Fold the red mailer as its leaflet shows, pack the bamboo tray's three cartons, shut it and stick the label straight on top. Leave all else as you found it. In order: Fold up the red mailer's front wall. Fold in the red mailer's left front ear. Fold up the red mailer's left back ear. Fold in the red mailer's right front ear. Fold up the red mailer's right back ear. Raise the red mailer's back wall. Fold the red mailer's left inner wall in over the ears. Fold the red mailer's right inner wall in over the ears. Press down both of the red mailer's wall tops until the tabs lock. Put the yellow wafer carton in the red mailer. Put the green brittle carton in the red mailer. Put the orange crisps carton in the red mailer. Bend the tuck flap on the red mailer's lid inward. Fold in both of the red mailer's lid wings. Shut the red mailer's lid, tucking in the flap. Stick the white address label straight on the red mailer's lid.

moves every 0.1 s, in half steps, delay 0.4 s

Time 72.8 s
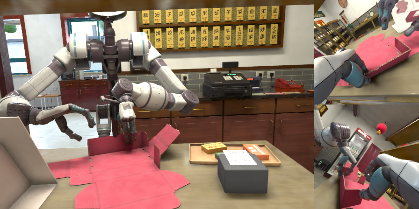C511 R429560461570571497571430497060t522518653i530598654m505599655e307547549 L468581486504599488463512592000t521451653i528434653m505432653e546562584

hold
R501504494
R504506493
hold
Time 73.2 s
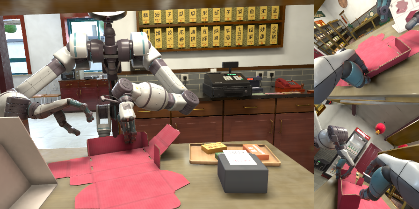C511 R428557462570571496571430497060t522518653i530598654m505599655e305546549 L468581486504599488463512592000t521451653i528434653m505432653e546562584

hold
hold
R496508469500498502500t500496500i500503500m500503500 L500508498e501496494
R492516437t500494500i500505500m500505500 L501496496
R492518421501496504500 L505494497504504501500
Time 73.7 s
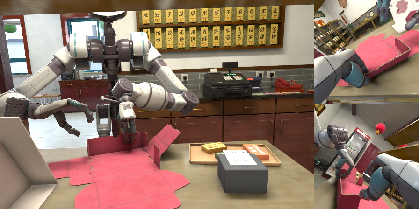C511 R429558461570571497571430497060t522518653i530598654m505599655e306546548 L468581486504599488463512592000t521451653i528434653m505432653e546562584

R491518425501496506500t500497500e547484450 L506494499502510500500
R488514428499496506500e547478450 L509496504500514500500
R488516430499496506500 L513498505500518500500
R490518429501496506500 L514500503502518500500
